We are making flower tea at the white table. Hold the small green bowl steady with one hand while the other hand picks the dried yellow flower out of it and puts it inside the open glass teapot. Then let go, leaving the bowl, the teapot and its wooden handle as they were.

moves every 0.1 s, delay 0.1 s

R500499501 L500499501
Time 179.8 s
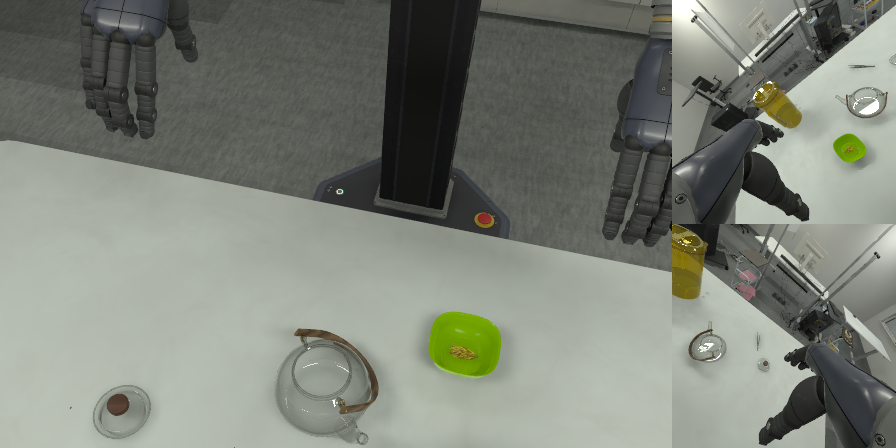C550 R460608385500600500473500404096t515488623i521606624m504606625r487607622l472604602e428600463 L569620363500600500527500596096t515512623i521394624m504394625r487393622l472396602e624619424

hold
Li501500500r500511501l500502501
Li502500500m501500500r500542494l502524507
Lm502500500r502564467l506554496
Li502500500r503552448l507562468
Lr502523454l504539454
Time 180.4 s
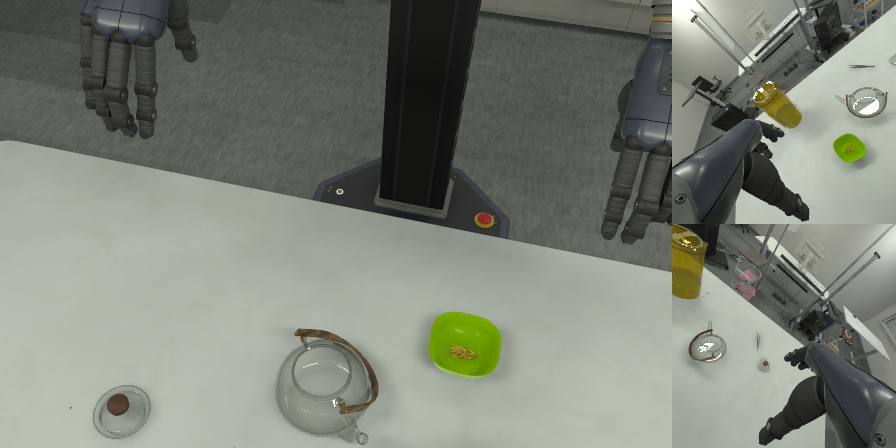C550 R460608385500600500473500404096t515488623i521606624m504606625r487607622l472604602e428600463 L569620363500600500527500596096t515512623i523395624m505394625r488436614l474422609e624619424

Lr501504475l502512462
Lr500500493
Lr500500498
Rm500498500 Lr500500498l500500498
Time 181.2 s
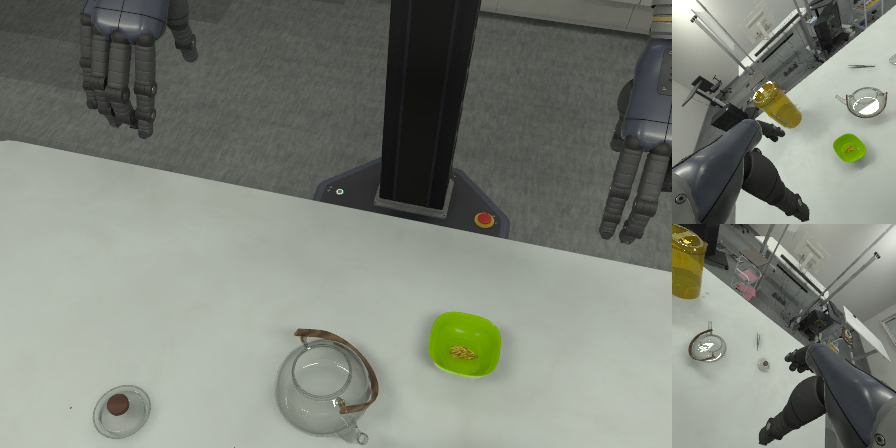C550 R460608385500600500473500404092t515488623i519606624m504585623r487591622l472598605e428600463 L569620363500600500527500596096t515512623i524395624m506394625r490460566l478461560e624619424

Ri498500500m502481468r502475456l504461454
Rl502488462
Rm500499494l500500484
Rt500501500i499499500m500500495r500501495l501501494 Lt500499500i500501500m500501500
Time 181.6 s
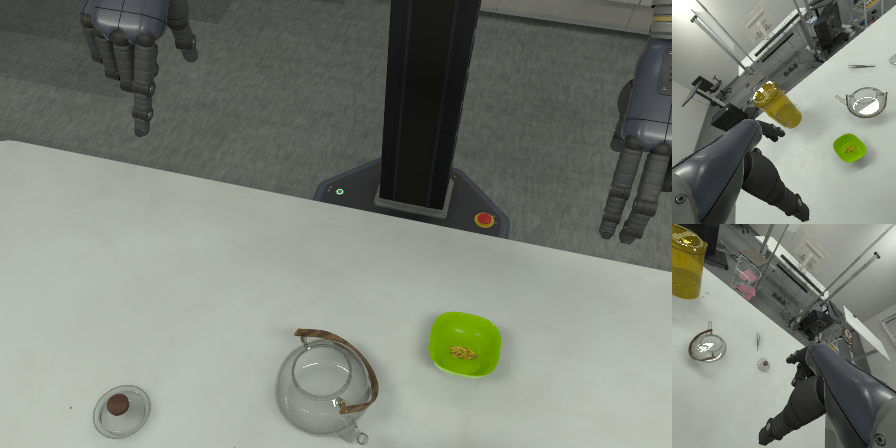C550 R460608385500600500473500404071t515488623i516605624m506543579r490539571l478538565e428600463 L569620363500600500527500596096t515512623i524395624m506394625r490460566l478461560e624619424

R503502500t500509501i499491501 L500502501500501501500t500491501i500512501m500509500
R507504499t500513501i500489501 L499505501499503501500t500489501i500515501m500512500
R516510495499500499500t500515501i500485501 L497511501498507503500t500485501i500513500m500512500
R525516491499499498500t500513500i500487500 L495518501497512505500t500488500i500512500m500512500
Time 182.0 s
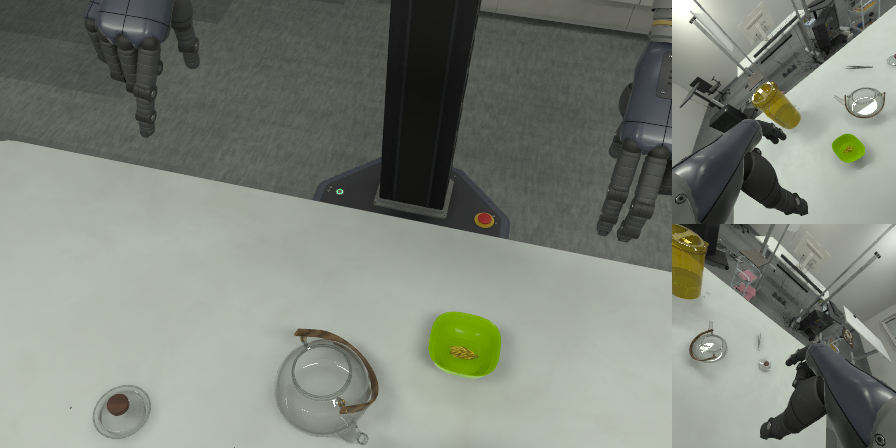C550 R462609384500600500473500404060t515496624i515597625m506544574r490540567l479539559e428600462 L569621363499600500529500596087t515505624i524405626m506401625r490460566l478461560e624620425

R530520489499499497500t500513500i500487500 L494523500497514505500t500488500i500512500m500512500
R531520488t500514500i500488500 L493524500497515505500t500487500i500513500m500512500
R531520489499500498500t500513500i500488500e515509488 L493524500497515506500t500487500i500512500m500512500
R531520489499500497500t500510500i500488500e514507489 L494524500497515506500t500489500i500512500m500512500
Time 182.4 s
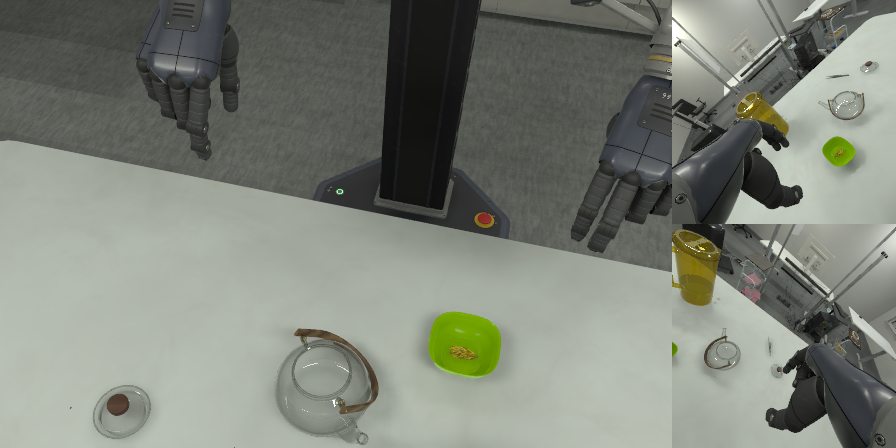C550 R474617379504600499474500403035t515512624i515581625m506544574r490540567l479539559e434605457 L566630362492600497547507588057t515490624i524420625m506416625r490460566l478461560e624629432

R530520489499499497500t500509500i500488500 L494524500497515506500t500491500i500511500m500512500
R530520489498499498500t500508500i500489500 L494524500497514506500t500491500i500505500m500511500
R531520489498500498500t500509500i500495500 L493524500497514506500t500492500i500503500m500505500
R531520489499500498500t500503500i500496500 L493524499497515505500t500497500m500504500
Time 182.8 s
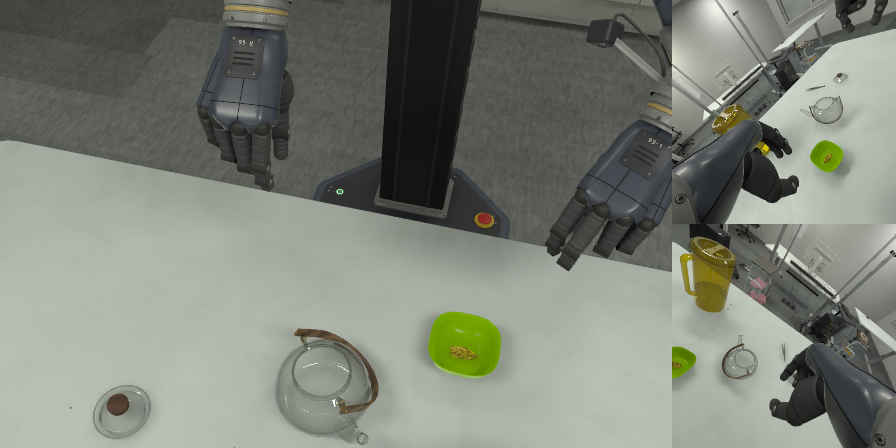C550 R488626374507600498475500403016t515524624i515567626m506543574r490540567l479539559e441608453 L563641362482598496565515575030t515477624i524433625m506431625r490460566l478461560e622636439

R530520489499499497500t500504500 L494523499497515505500m500501500
R530520489t500503499i500494499r500500499e517505491 L493523499497514506500t500493498i499505499m500505498r500500499l501500499e497503503
R530520489499500498500t501513496i502485495m500500498r500500497l500500498e518504491 L493524500497514506500t500499500i500501500m500501500r500499500l501500500
R530520489498500497500t500503499i500496499m500501500r500500499l500499500e519505491 L494524500497515506500t500493498i500503499m500503499r500500499l500500499
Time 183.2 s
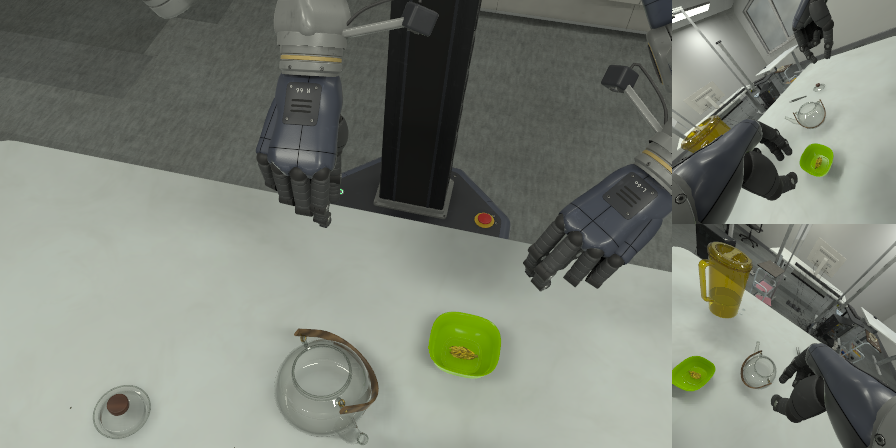C550 R501635369511599497476500403008t515530624i515562625m506543574r490540566l479539559e449612448 L559652361473596497578524558023t515473624i524435625m506435625r490460566l478461560e620639442

R531521490t499498501i499505501m500500501l500500501 L493524499497515506500t500502501i500498501m501498501r500500501l500500501
R530520490499499498500t499494502r500500501 L493524499497515505500i500498500
R530520490499499497500 L494524499497515505500m500498501
R530520490498500497500 L494523499497514506500
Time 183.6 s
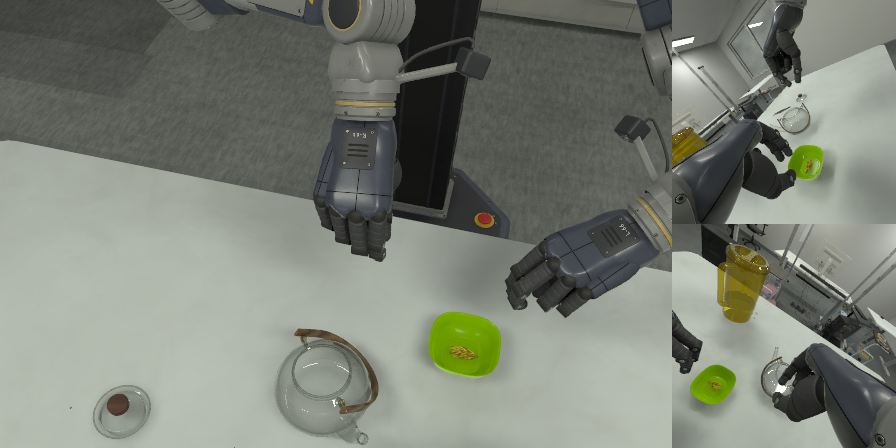C550 R515645363514599496476499403005t515532624i516561625m506544574r490540566l479539559e458614444 L556663360464593500586533538020t515470624i523435625m507435625r490460566l479461560e617639440

R527517492498500498500 L494520499497512505500l500500499
R522514494499500498500 L495517500497511504500
R515510497 L496511500498508503500
R509506499499500499500 L497507501499504502500
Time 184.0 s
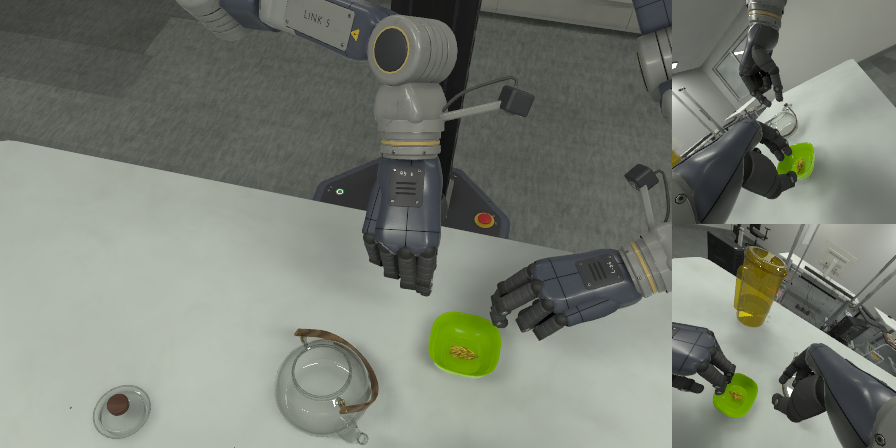C550 R528653359517598495476499403007t515531624i515562625m506544575r490540566l479539560e468616442 L554672359457590504589542519023t515472625i524435625m506434626r490460567l478461560e613637434

R504503500 L499503501499502500500
hold
hold
L499499501500500500500
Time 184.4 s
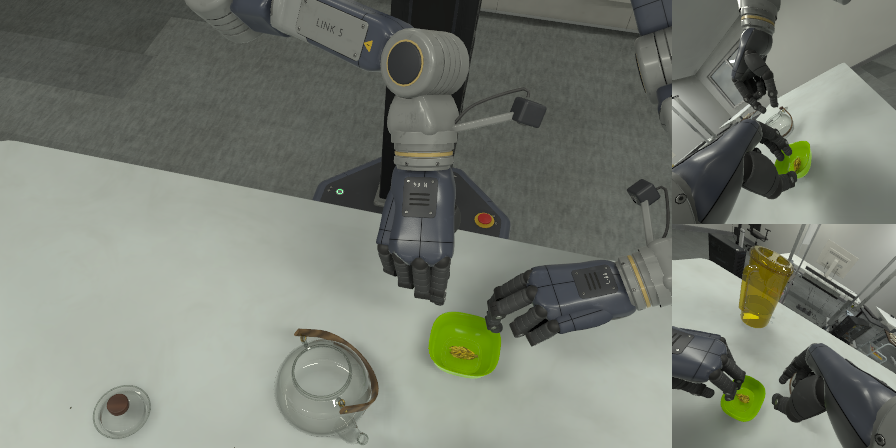C550 R530655358518598494476498403007t515531624i515562625m506544575r490540566l479539560e470617442 L553675359456590505589543514023t515472625i524435625m506434626r490460567l478461559e612636432

hold
hold
R499498502
Re497496499
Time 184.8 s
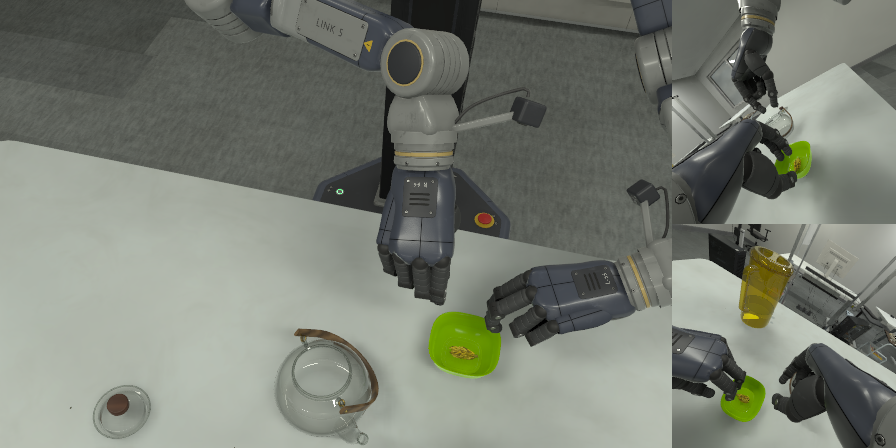C550 R530655358518598494476498403007t515531624i515562625m506544575r490540566l479539560e470617442 L553675359456590505589543514023t515472625i524435625m506434626r490460567l478461559e612636432

R499498502
hold
hold
R500501501 L498505502
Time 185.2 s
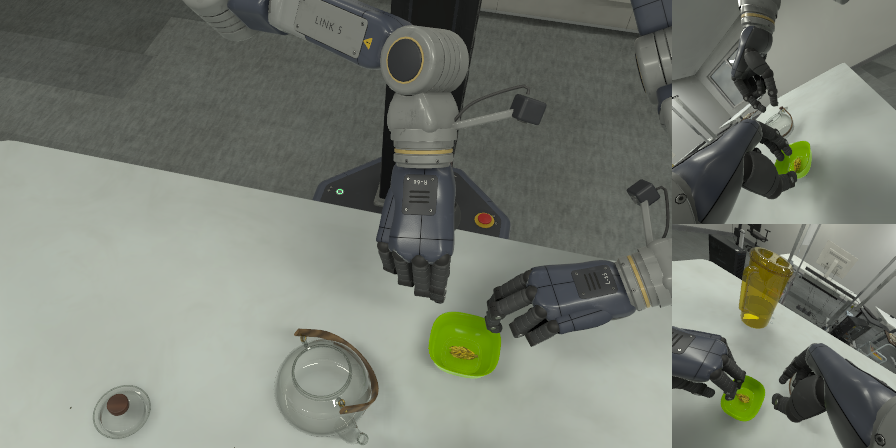C550 R530654359518598494476498403007t515531624i515562625m506544575r490540566l479539560e469615441 L553674359456590505589543514023t515472625i524435625m506434626r490460567l478461559e612636432

R501503501 L496512502
R503505501 L494517501
R505508500 L494518501
R507510500 L496514501500500500500
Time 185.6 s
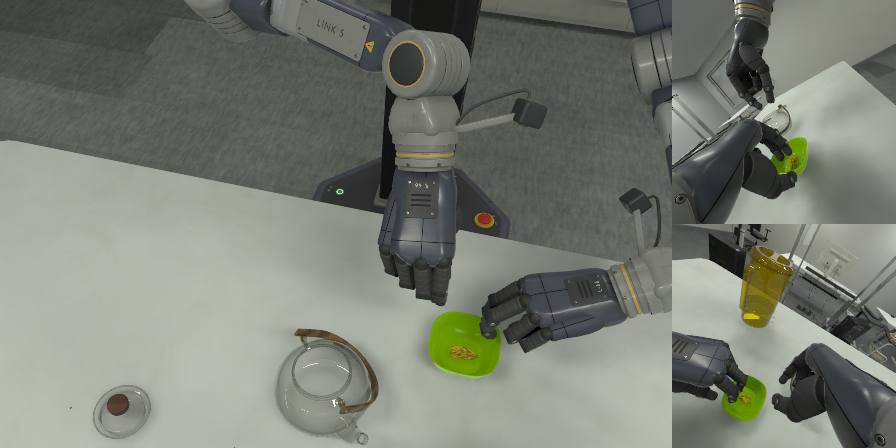C550 R531656358518598494476498403007t515531624i515562625m506544575r490540566l479539560e470616441 L552679359456590505589543515023t515472625i524435625m506434626r490460567l478461559e610636432

R507511500 L498509501t500495500i500503501m500505500
R506512500 Lt500494500i500504501m500506500
R506513500 L499500501i500505500m500506500
R505512500 Lt500495500i500507500m500506500
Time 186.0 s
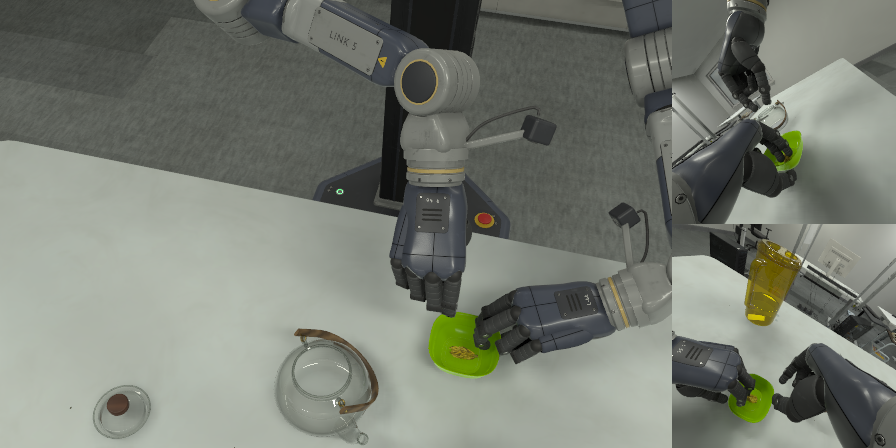C550 R534661358518598494476498403007t515531624i515562625m506544575r490540566l479539560e473617441 L551684359456589505589543515016t515468625i524437626m506438626r490460567l478461559e608636431

R504511500 Lt500495500i500507500m500506500
R503509500 Lt500495500i500506500m500506500
R501507501 Lt500495499i500507499m500506499
R501504501 Lt500498499m500503499
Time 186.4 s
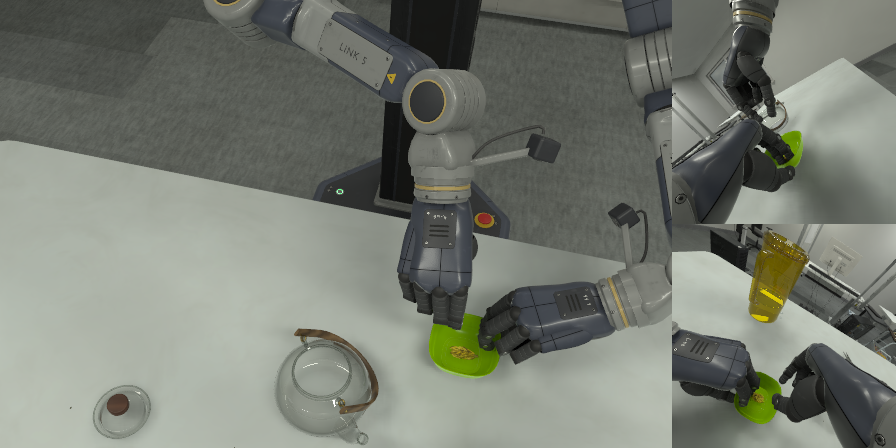C550 R536666357518598494477498403007t515531624i515562625m506544575r490540566l479539560e476619442 L551684359456589505589543515004t515463625i524444626m506445626r490460567l478461559e608636431

Lt500494498m500503498r500500499
R500500501 Lt501488496i498504498m500504497r500500497l501499498
Lt502483494i498505497m500506496
Lt502485494r500500497l501499497
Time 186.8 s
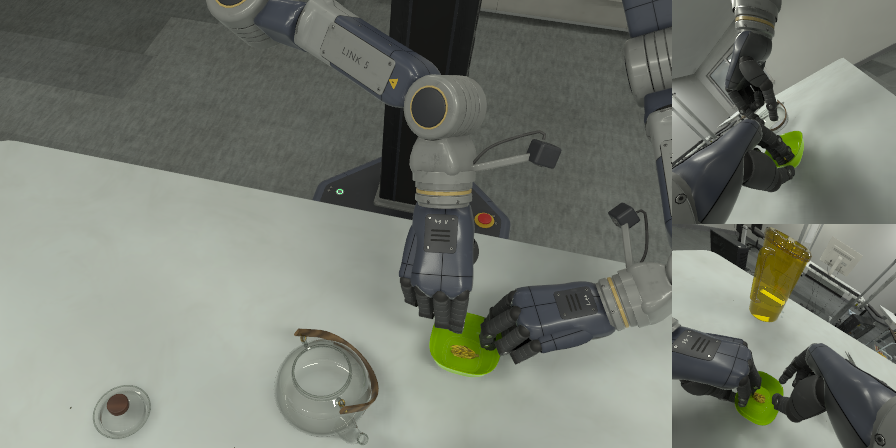C550 R537668357518598494476498403007t515531624i515562625m506544575r490540566l479539560e477619442 L551684359456589505589543515001t515462624i524447626m506446625r490460566l479461559e608636431

Lt501486495i499507498m499507497r500500497
Li499507498r500500497l500500498
Lr500500497l500500498
L499498502
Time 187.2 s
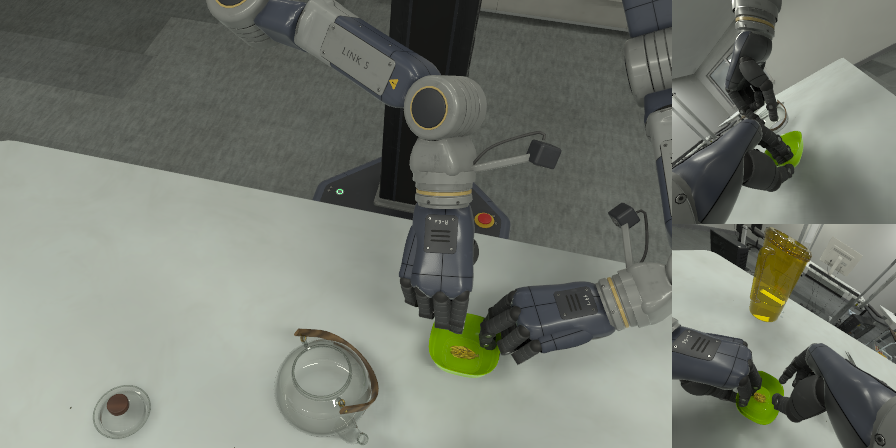C550 R537668357518598494476498403007t515531624i515562625m506544575r490540566l479539560e477619442 L551684359456589505589543515000t515461624i524447626m506446625r490460562l479460556e608636431

Lr500500497l500499498
L499498502
hold
Lr500499498l500499498
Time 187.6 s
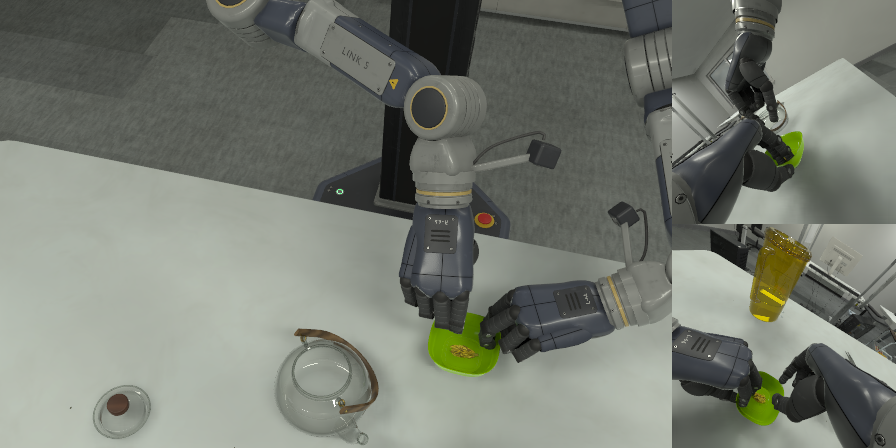C550 R537668357518598494476498403007t515531624i515562625m506544575r490540566l479539560e477619442 L551684359456589505589543515000t515461624i524447626m506446625r490460559l478459553e608637431

hold
R501503501t500503500i500498500m500500499
R505510501t501504499i501497499m500500497r500501498l500500498 Lr500499499l500500499
R509520500t500502500i500498500m500500499r500501500l500500499
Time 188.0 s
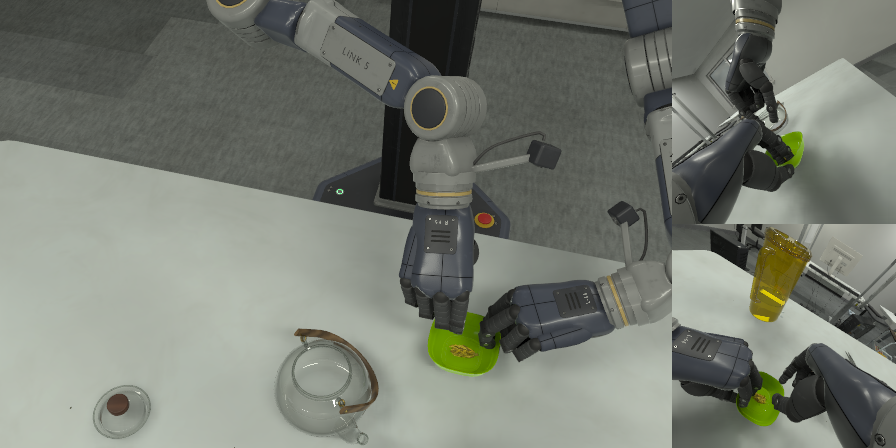C550 R537668357518598494476498403007t515531624i515562625m506544575r490540566l479539560e477619442 L551684359456590505589543515000t515461624i524447626m506446625r490459557l478458552e608637431

R511530499500499500500t500499500i500501500m500500501r500500501l500499500
R509532499 Lr499498499
R505527500m500500501e513503502
R502520501e508501501
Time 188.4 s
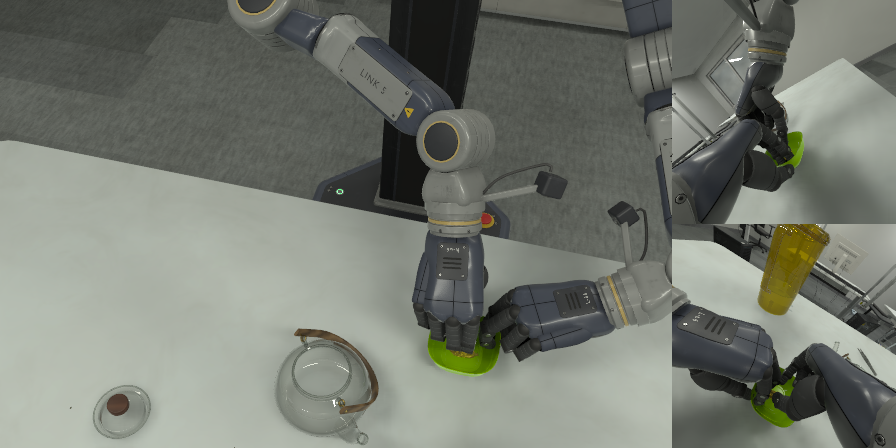C550 R541680356518598495477499403005t515532624i516561625m506544574r490540566l478539559e484622443 L551684359456590505589543515000t515461624i524447626m506446625r490458556l478458551e608637431

R500513502
R499506502
hold
hold
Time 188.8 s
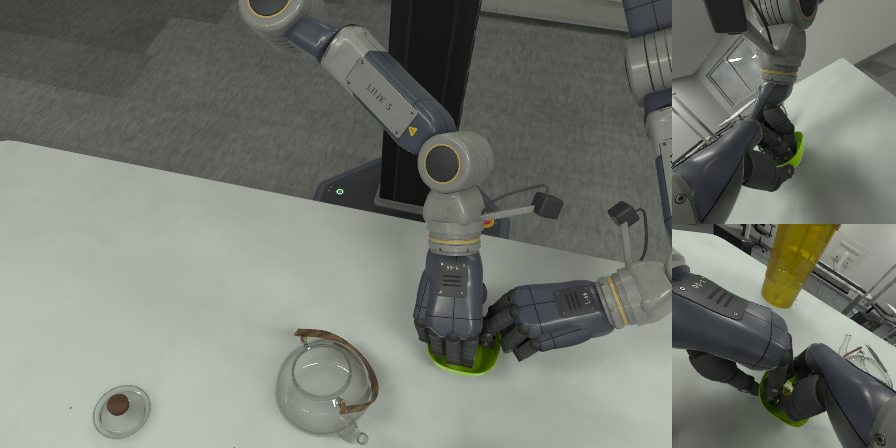C550 R542687356518598494477498403006t515532624i516561625m506544575r490540566l478539559e486622443 L551684359456590505589543515000t515461624i524447626m506446625r490457556l478458551e608637431

Rt500503501i500498501
Rt500504501i500497501
R499500501t500504500i500496500
Rt501504499
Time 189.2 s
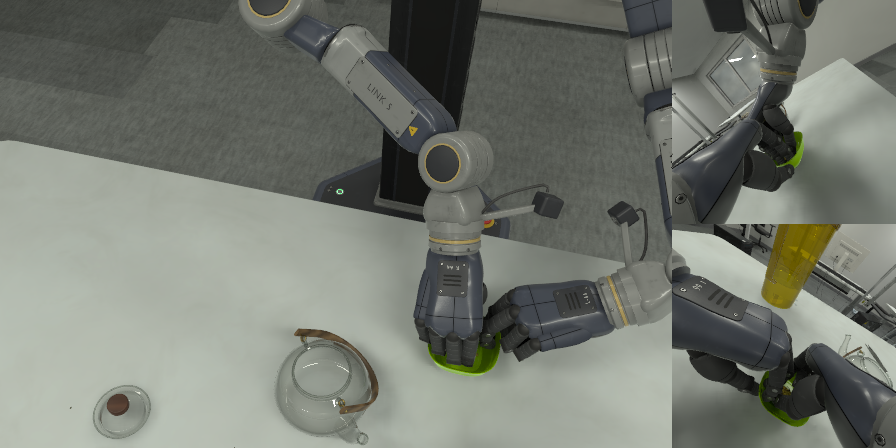C550 R542687356518598494477498403004t514533625i516560626m506544574r490540566l478539560e486622443 L551684359456590505589543515000t515461624i524447626m506446625r490457556l478458551e608637431

Rt501507498i501494498m500500498r500500498l501501498
R495501502500500501500m500500497r500500497
R491500503500500503500m500500497l501500497
R491499503501500505500t500503499m500500497r500500497l500500498
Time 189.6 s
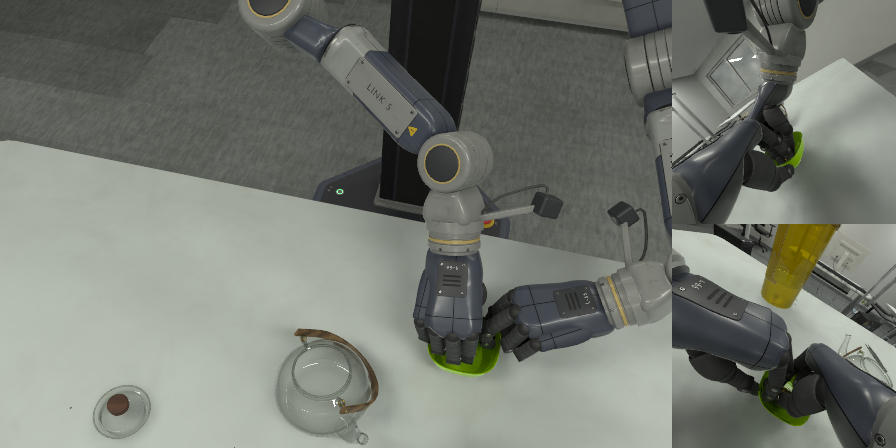C550 R541687357517598494477498403000t516537624i516556625m506544572r490540564l479539558e485623443 L551684359456589505589543515000t515461624i524447626m506446625r490457556l478458551e608637431

R492499503502500507500m500500497l500501498
R494499502502501507500m500500497r500501498
R496498502501501507500t499503499
R496497502501500506500
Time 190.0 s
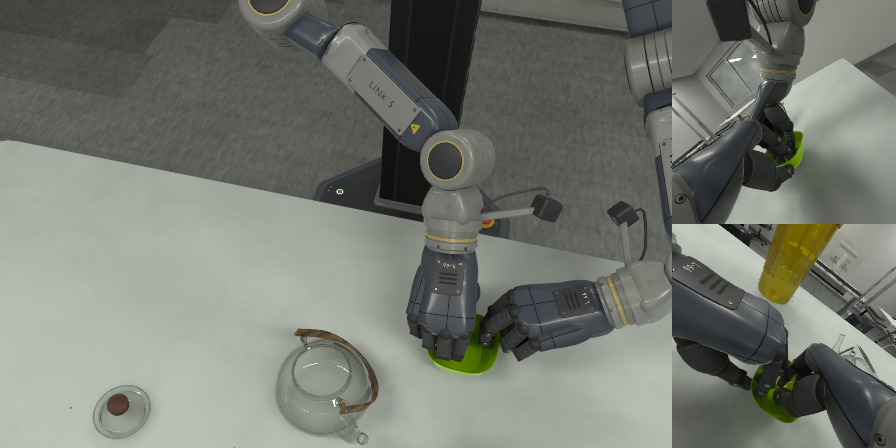C550 R538687357509600497477499403000t516537624i516556625m506544569r490540562l479540556e486621442 L550684359456589505589543515000t515461624i524447626m506446626r490457556l478458551e608637431

R495497502501500505500t499502500i500498500
R495499502t500501500i500499500 Lt502486495m499509495
R497501502t500499500i500501500
R497503502t500498500i500502500
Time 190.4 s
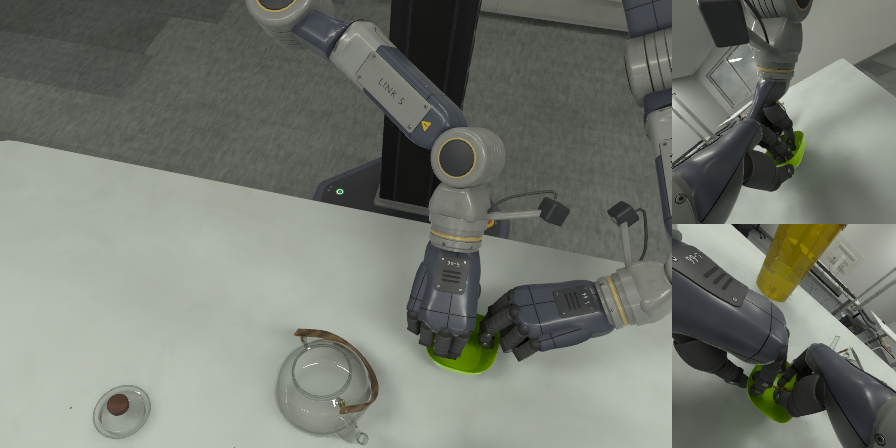C550 R537686357502600498477498403000t516537624i516556625m506544568r490541561l479540555e488620442 L550684359456589505589543515000t515461624i524447626m506446626r490457556l478458551e608637431

R496504502
R496503502
R498501502
R499501502i500500499 L500499501
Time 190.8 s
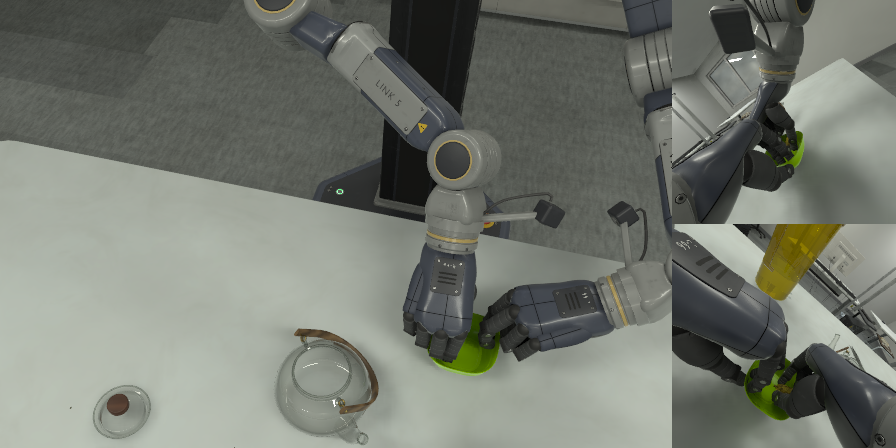C550 R536687358502600498477498403002t517534624i516558625m506544568r490541561l479540555e487621442 L550684359456589505589543515000t515461624i524447626m506446625r490457556l478458551e608637431

Rt498502500i500499500m500500506r500499505l500499504
Rt498504499i500496499m500500504r500500503l500499503
Rm500500501r500500501l500500501
Rt499504499m500500497r500500497l500500498
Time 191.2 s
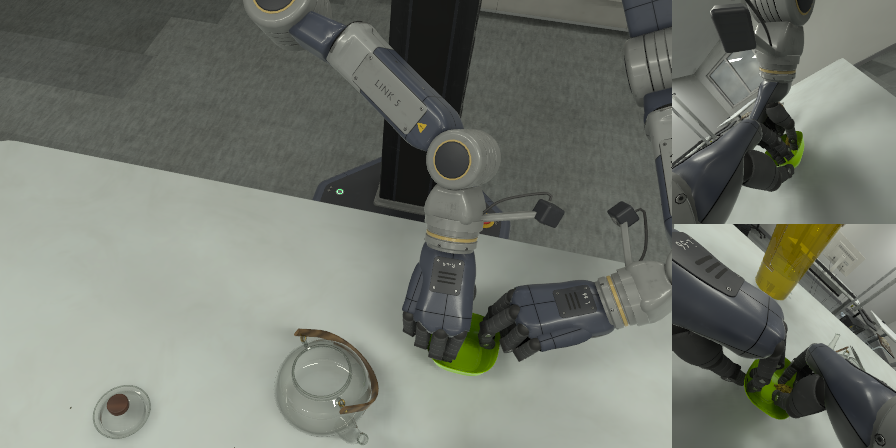C550 R536687358502600498477498403000t517535624i516558625m506544573r490540565l478539558e487621442 L550684359456589505589543515000t515461624i524447626m506446625r490457556l478458551e608637431

Rr500500497
Rm500500498l501500498
Rr500501498
hold
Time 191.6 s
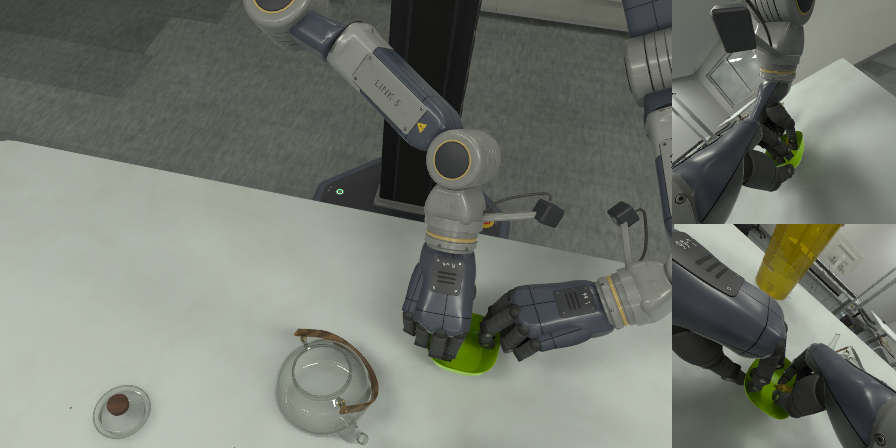C550 R536687358502600498477498403000t517536624i516557625m506544570r490540562l478539556e487621442 L550684359456589505589543515000t515461624i524447626m506446625r490457556l478458551e608637431

R499497501
R499493501
R500486501
R502480501
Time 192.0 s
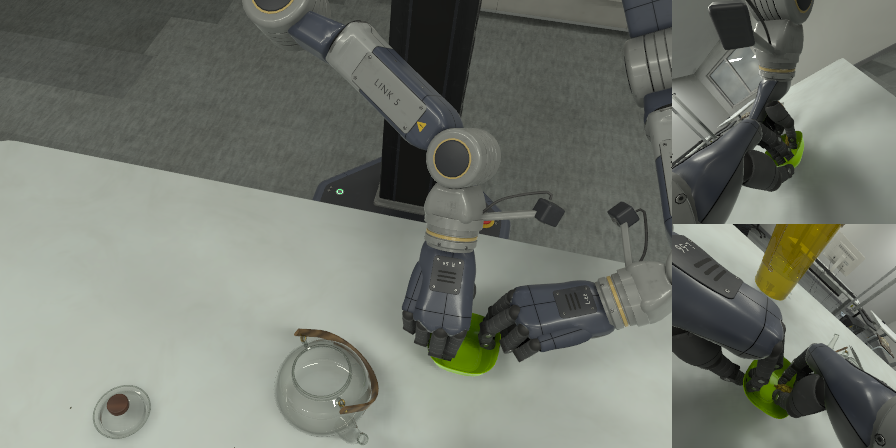C550 R535686358502600498477498403000t516536624i516557625m506544569r490541561l479540555e487620442 L551684359456589505589543515000t515461624i524447626m506446625r490457556l478458551e608637431

R502468501
R501460501e492485493
R500465501
R499477502
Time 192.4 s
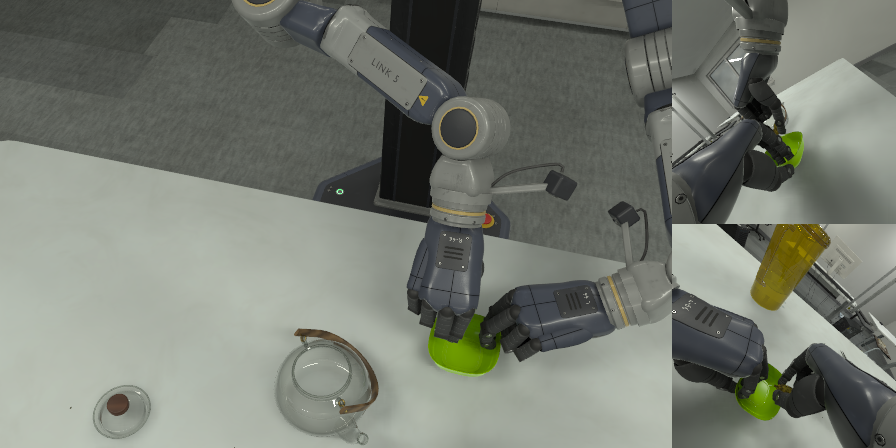C550 R536673358502600497477498403000t516536624i516557625m506544569r490541561l479540555e484617440 L551684359456589505589543515000t515461624i524447626m506446625r490457556l478458551e608637431

R499489501
R500496501
hold
hold
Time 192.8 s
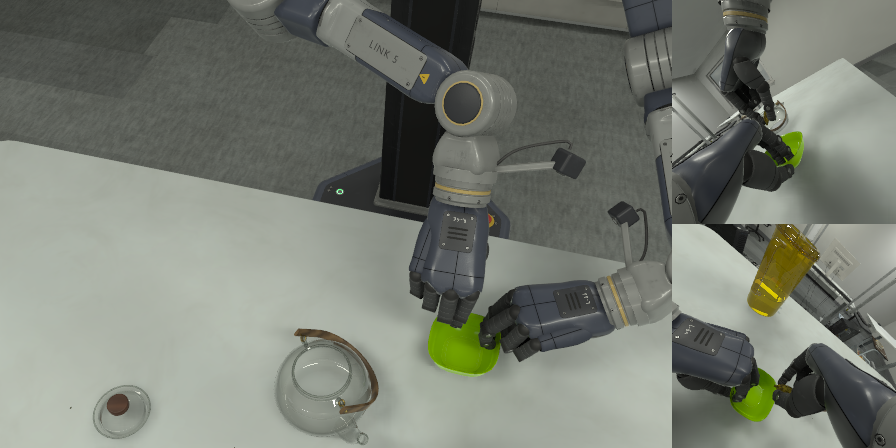C550 R536667358502600498477498403000t516536624i516557625m506544569r490541561l479540555e483615439 L551684359456589505589543515000t515461624i524447626m506446625r490457556l478458551e608636431

R494495499500499500500
R486491496500498500500
R472488491500496500500
R460488487501494501500
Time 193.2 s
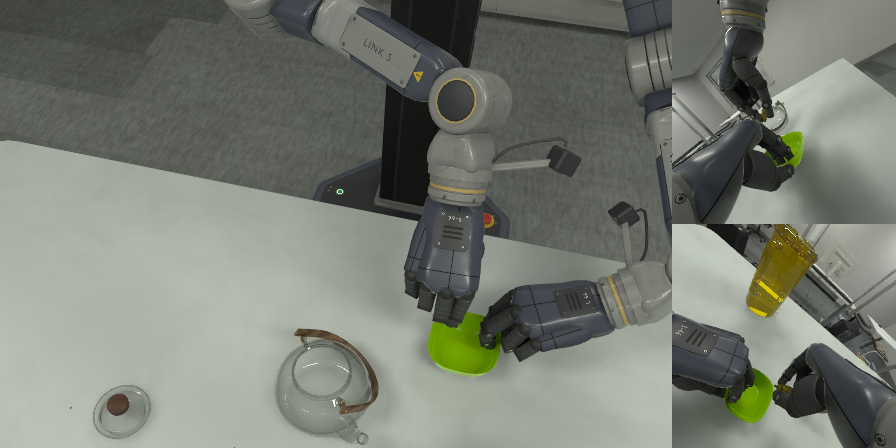C550 R534665357502600498478498402000t516536624i516557625m506544569r490541561l479540555e481614439 L551684359456589505589543515000t515461624i524447626m506446625r490457556l478458551e608636431

R454490484501493501500
R453494483500493500500e477494501
R453499484500494500500
R454504485500494501500
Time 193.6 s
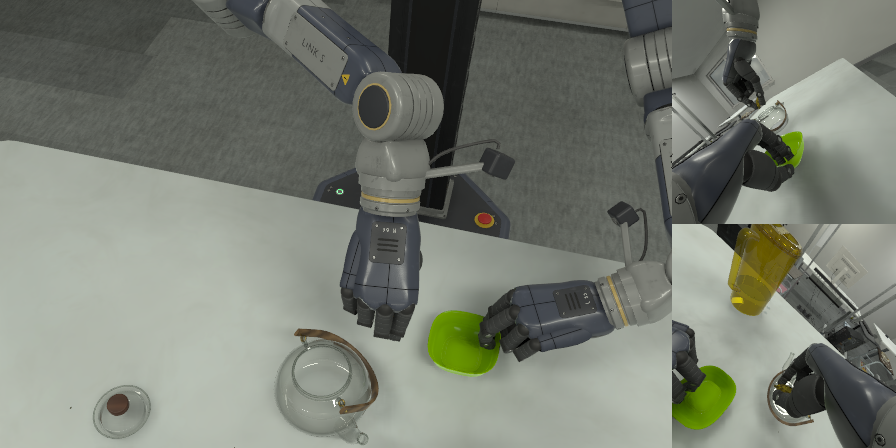C550 R515662349501600499488499401000t516536624i516557625m506544569r490541561l479540555e470612440 L550684359456590505589543515000t515461624i524447626m506446625r490457556l478458551e608636431

R463508487500495500500
R472510491500496500500
R484510496500497500500
R493508499
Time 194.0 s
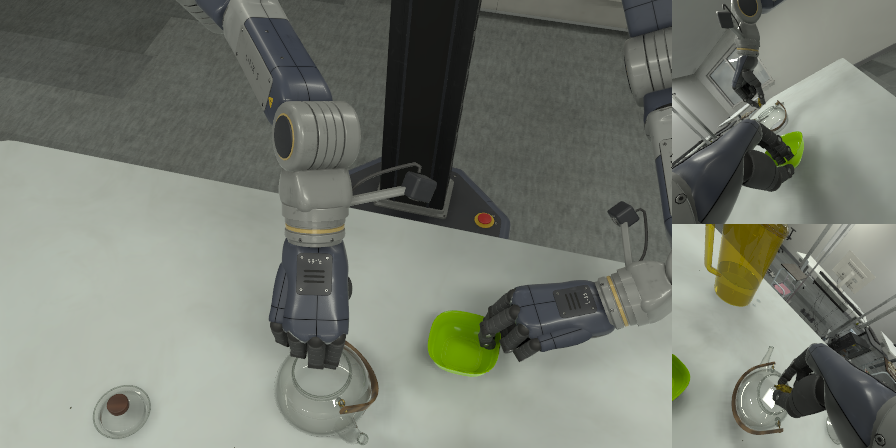C550 R499665343500600500496500400000t516536624i516557625m506544569r490541561l479540555e465612441 L551684359456590505589543515000t515461624i524447626m506446625r490457556l478458551e608636431

R498504501
hold
hold
Rt501504499m500500499
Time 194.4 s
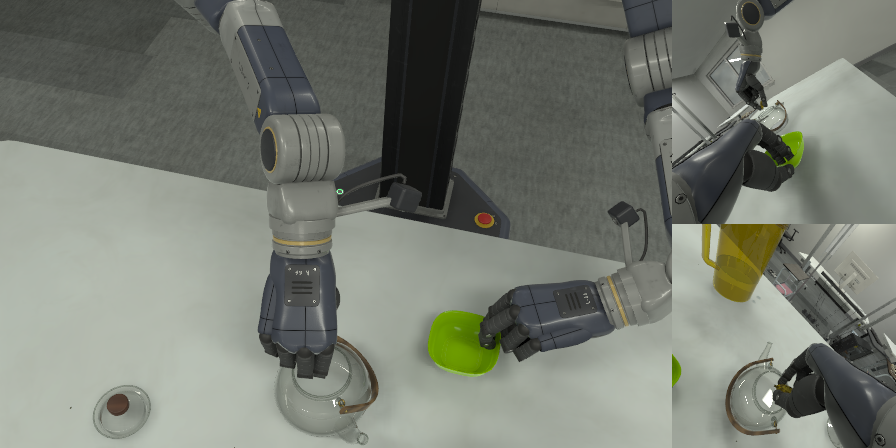C550 R497667342500600500497500400000t516536624i516557625m506544569r490541561l479540555e465613441 L551684359456589505589543515000t515461624i524447626m506446625r490457556l478458551e608637431

R499500501
R499504501
R500509502500499501500
R500512502
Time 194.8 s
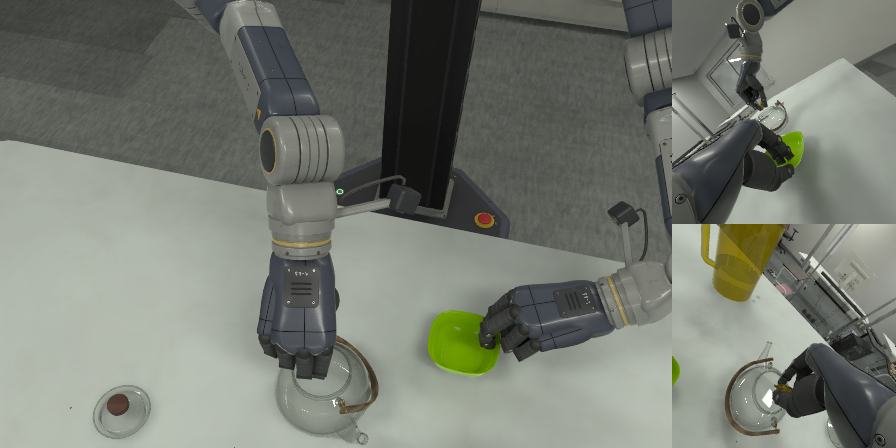C550 R497668342500600500497500400000t516536624i516557625m506544568r490541561l479540555e465613441 L551684359456590505589543515000t515461624i524447626m506446625r490457556l478458551e608636431

R500512502
R499509502
R499505501t500503499i500498499
Rt500501500i500499500
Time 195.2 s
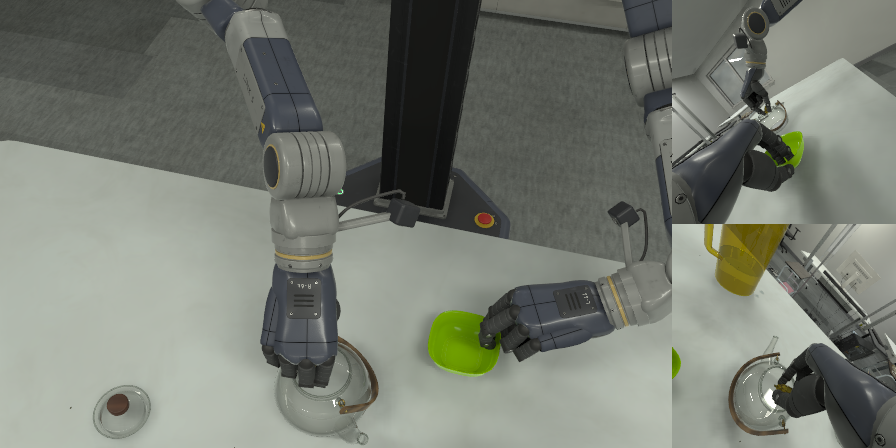C550 R497673343499600500498500400000t516536624i516557625m506544568r490541561l479540555e467615442 L551684359456590505589543515000t515461624i524447626m506446625r490457556l478458551e608636431

Rt500499500i500501500 Lm500508496
Rt500497500i500502500
Rt500496500i500503500
Rt500496500i499505500
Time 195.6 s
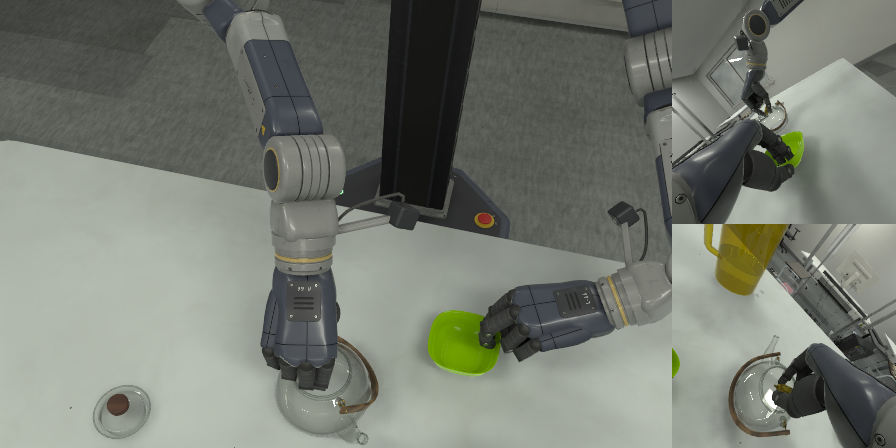C550 R497674342499600500498500400002t516534624i516559625m506544568r490541561l479540555e467615442 L551684359456590505589543515000t515461624i524447626m507446625r490457556l478458551e608636431

Rt499496500m500500502r500500502l500500502
Rm500499503
Ri500502500m500499504r500500503l500500503
Rm500499503
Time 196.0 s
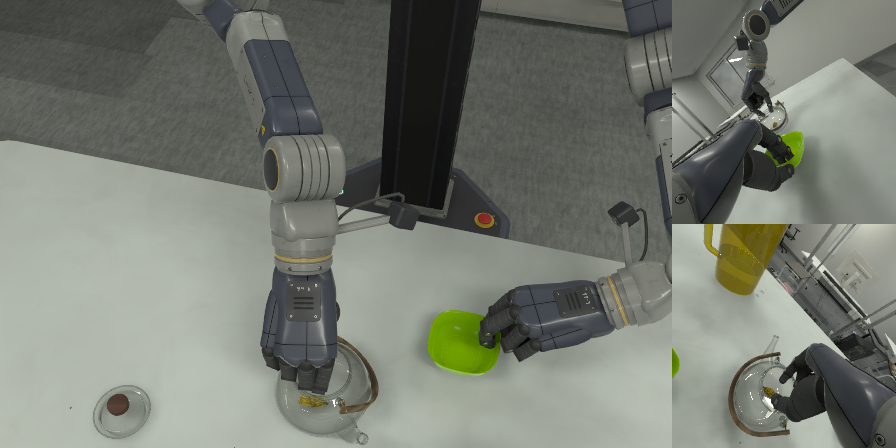C550 R497674342499600500498500400009t516530624i515563625m507544570r490541562l479540557e467615442 L551684359456590505589543515000t515461624i524447626m507446625r490457556l478458551e608636431

Rm500500502r500500502l500500502
Rm500501502r500500502
hold
Rr500499501l500499501
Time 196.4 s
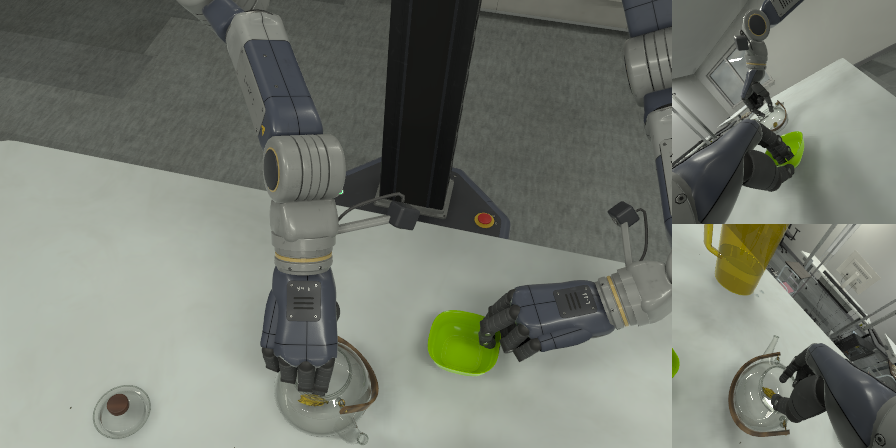C550 R497674342499600500498500400009t515530624i515564625m507543573r490541565l479540559e467615442 L551684359456590505589543515000t515461624i524447626m507446625r490457556l478458551e608636431

hold
Lt501490497i499505498m499506498
R500495502 Lt500497499i500502499m500502499
R499491502 Lt500501500i500499500m500499500
